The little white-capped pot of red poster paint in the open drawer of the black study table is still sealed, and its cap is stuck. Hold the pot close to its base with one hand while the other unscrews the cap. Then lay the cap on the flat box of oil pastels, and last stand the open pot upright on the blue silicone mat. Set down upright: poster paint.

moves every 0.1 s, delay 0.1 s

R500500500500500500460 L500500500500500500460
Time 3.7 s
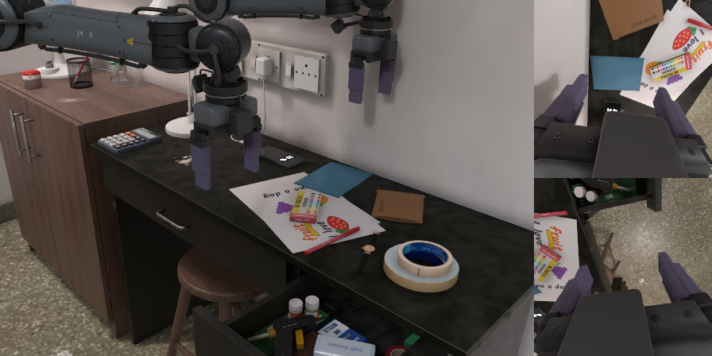C524 R484590448500600500427500431094e396528469 L556577524500600500427500431094e471529556

R501500502499499497460 L498500496500503500460
R503501504498497493460 L496501490500507500460
R505503507496495489500 L492503483500512500500
R508503510494493485471 L489503476500517500500
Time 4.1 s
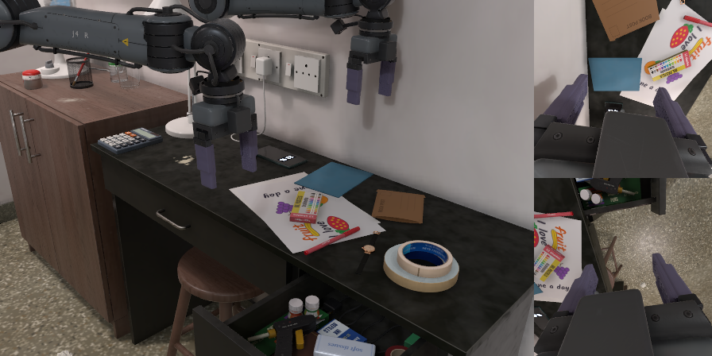C524 R485591449507600498430503429071e394528469 L555577521500600500422500437092e471529556

R509503512493491482500 L487503471500520500460
R510503513492490479500 L486504469500522500460
R510503514492490478500 L486504468500524500500
R510502515492490478500 L485504467499524500500
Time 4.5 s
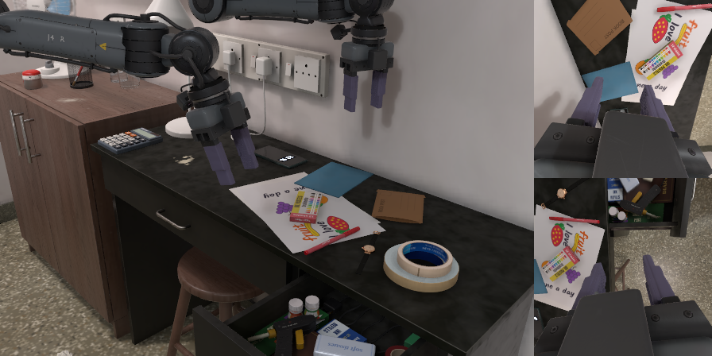C524 R489592455536593490443513419051e382529467 L549579508500600501407500464054e471529555

R510501516492490478500 L485504467499523500500
R510501516492490478500 L485504467500523500500
R510501516492490478500 L486503468500524500500
R510500516492490478500 L486503468500524500500
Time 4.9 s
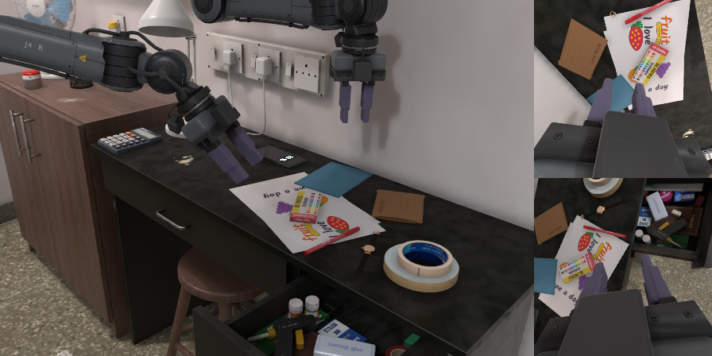C524 R493593462565575488461519410050e371528462 L542581493500600500400500500030e473529552

R509500516492490478500 L485504467500523501500
R508501516492490478500 L486504467500523501500
R508500517491490478500 L486504467499523500500
R508499518491490478500 L486504468499523500500
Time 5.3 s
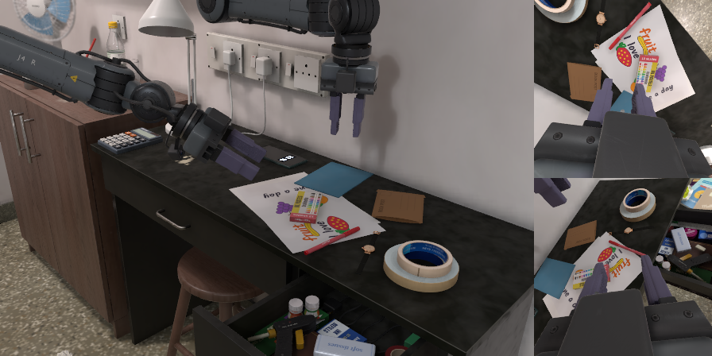C524 R497593470589544492484516403050e369528461 L535583477500600500408500539030e478528545

R507498518492490478500 L485503468500523500500
R507498517492489478500 L485503467500524500500
R506499516493490480500 L487503470500522500500
R504499514494492483500 L490503476499518500500
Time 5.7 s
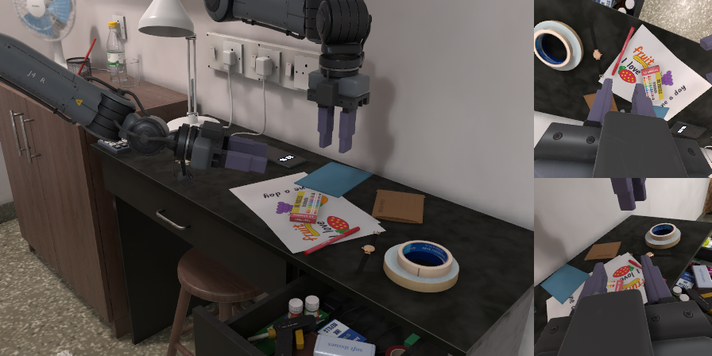C524 R500593477599514504503506400050e377529463 L529584463500600501427500569030e482526538

R503499512495494487500 L492502482499513500500
R502499507497496492500 L494502488500508501500
R501499504499498496500 L497501493500504500500
L499500498500502500500
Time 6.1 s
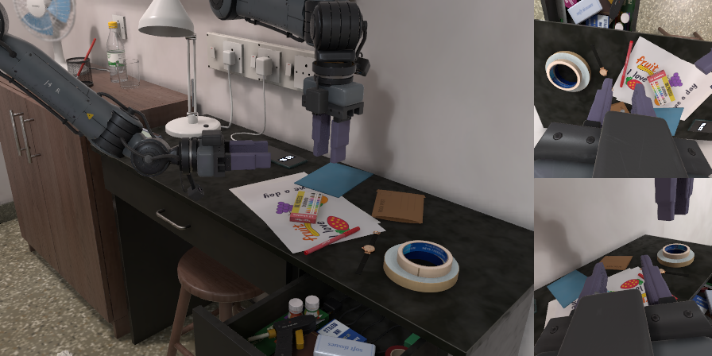C524 R501592481600501510510500400050e383529465 L527585458500600500437500578030e484525535

hold
R500500500500500500500
L500500499
B500495502
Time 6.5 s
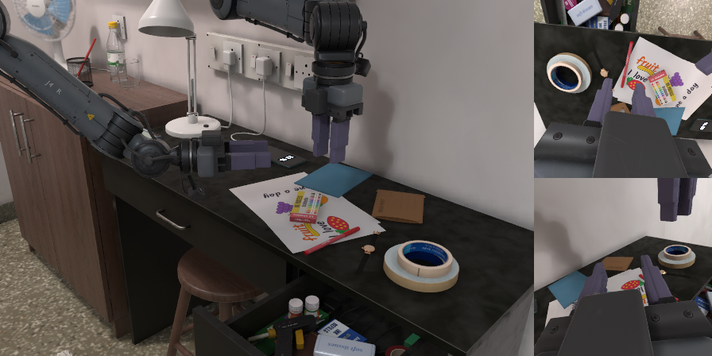C524 R501592481600500510510500400050e384529465 L527585457500600500438500579030e484525535

B502483506
B503468511
B505455516
B506447519
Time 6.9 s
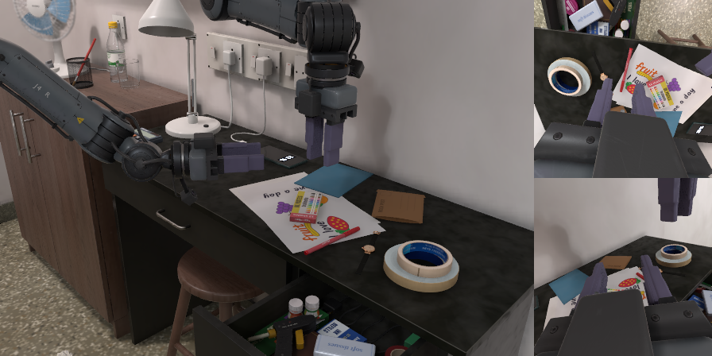C524 R496592476599500512512500401050e380529460 L522585453500600500436500577030e479525531

B506446519
B505451517
B504461514
B503475509
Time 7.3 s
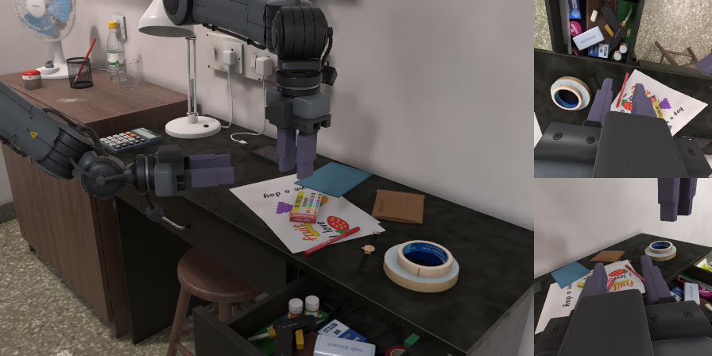C524 R482592461598500518518500402050e367529436 L510585440500600500432500573030e462525514

B501490504
hold
hold
hold
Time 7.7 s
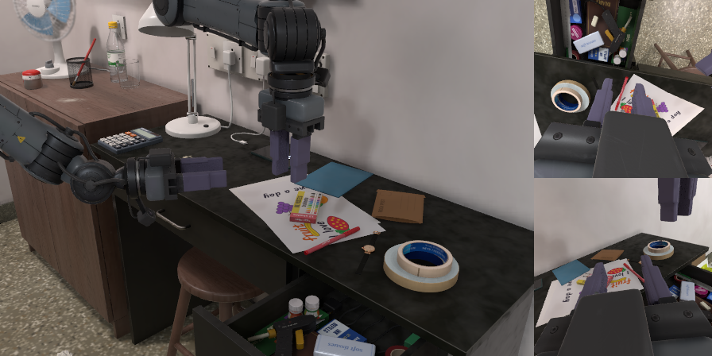C524 R481592460598500519519500402050e366529434 L509585439500600500431500573030e460525512

hold
hold
hold
R500501500 L500501500
R500505500e500505500 L500505500e500505500
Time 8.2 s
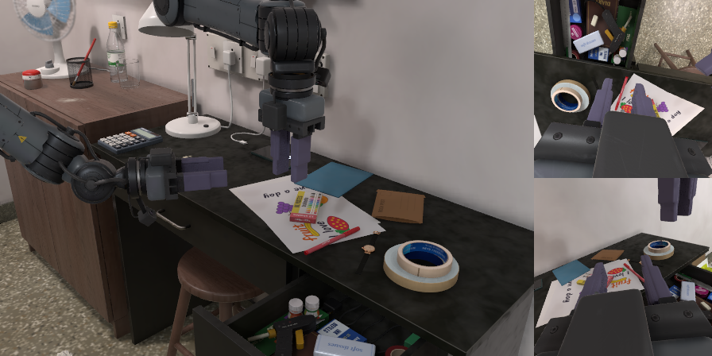C524 R481592460598500519519500402050e366529434 L509585439500600500431500573030e460525512

R500511500e500512500 L500511500e500512500
R500518500e500518500 L500519500e500518500
R500524500e503520502 L500524500e501520501
R500526500e505521503 L500525500e502521501
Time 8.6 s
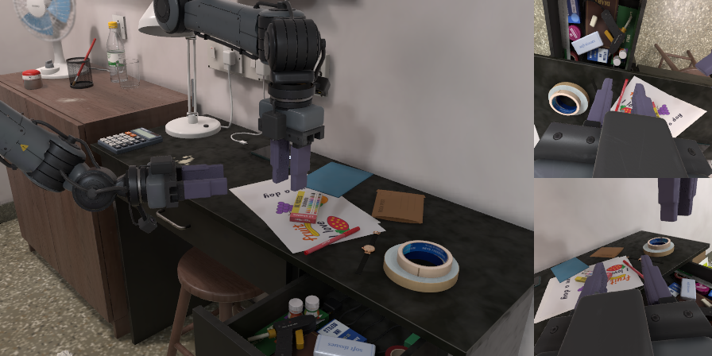C524 R481599460598500519519500402050e367536435 L509592439500600500431500573030e460532512

R500523500e502521501 L501522500e501521500
R500520500e500521500 L500521500e500521500
R500520500e500520500 L499521500e500520500
R500519500e499520500 L500519501e500520500
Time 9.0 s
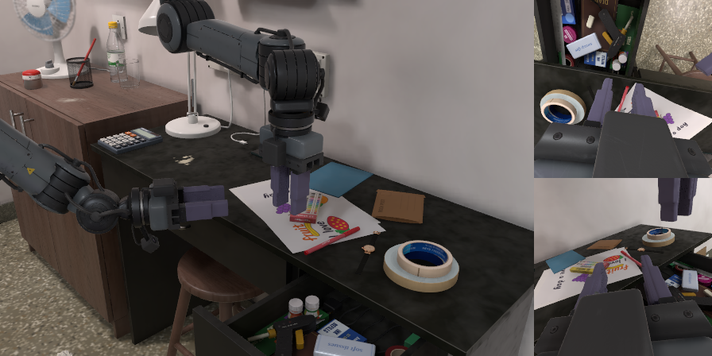C524 R481608460598500519519500402050e367543435 L509600439500600500431500573030e461539512

R501519500e499520500 L501518500e500520500
R500520500e500520500 L500519499e499520500
R500517500e497520498 L499517500e498520499
R500510500e494517495 L500510501e498517499
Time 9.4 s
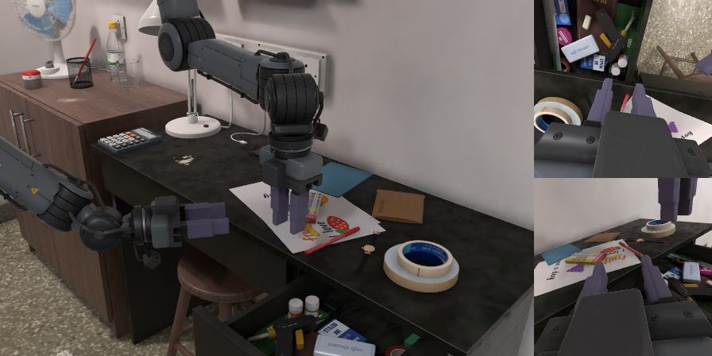C524 R481617460598500519519500402050e367551435 L509609439500600500431500573030e461548512

L500503500
L500500499
hold
hold
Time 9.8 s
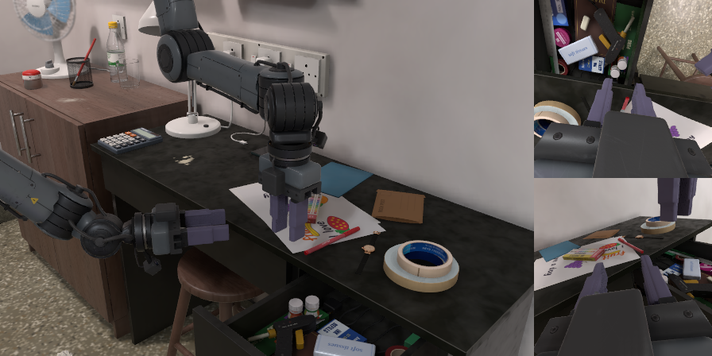C524 R481619460598500519519500402050e366556434 L509611439500600500431500573030e460552512

hold
L500511499
L499522499
R500500500 L499534500
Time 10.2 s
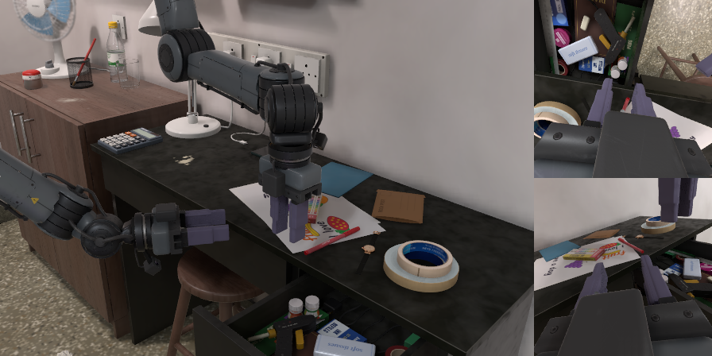C524 R481619460598500519519500402050e366556434 L509613439500600500431500573030e461552512

L498541499
L498533499
L499519499
L500509500
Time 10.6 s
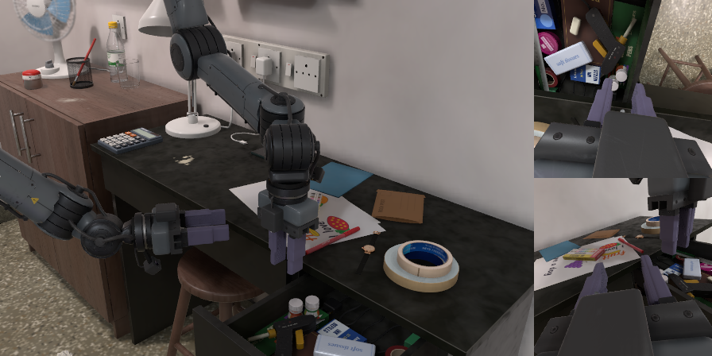C524 R481619460598500519519500402050e366556434 L508628438500600501431500573030e466551513

hold
hold
hold
L501510500
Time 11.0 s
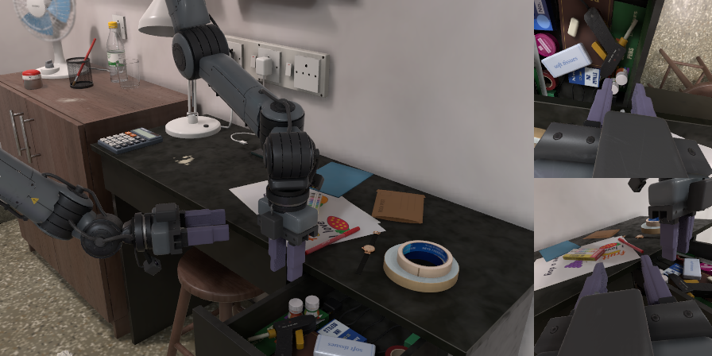C524 R481619460598500519519500402050e366556434 L508631438500600500431500573030e467550513

L502521500
L503531500
L503538501499500500500
L502535501
